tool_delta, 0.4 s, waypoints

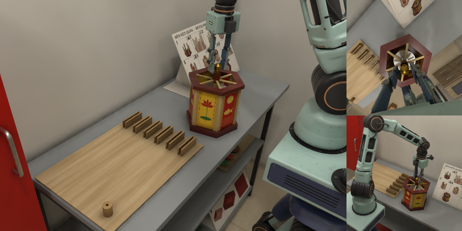R 172 437 998, 0 100 -1, 88 1 48, 38. Base. Camera 1501, 2 55 84, 100 -4 0

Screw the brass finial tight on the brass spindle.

R500499498500500401500 B500500500
